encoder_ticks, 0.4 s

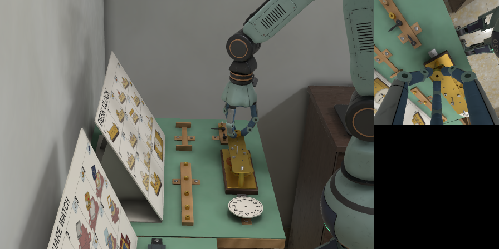R joints 22 -2 132 7 40 -147, 283 -118 883, 0 0 -100, -50 87 0, 19, tips 0 -17 146, 16 9 146, -15 9 146. Torso joints 166. Base. Camera 469 1387 1687, -3 -89 -46, -100 1 4
2300,2025,3552,2126,2499,376,19,0,-17,146,16,9,146,-15,9,146,166,0,0,2048

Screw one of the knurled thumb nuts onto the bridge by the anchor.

2298,2028,3549,2127,2501,1015,4,0,0,137,-6,-3,132,5,-4,133,166,0,0,2048
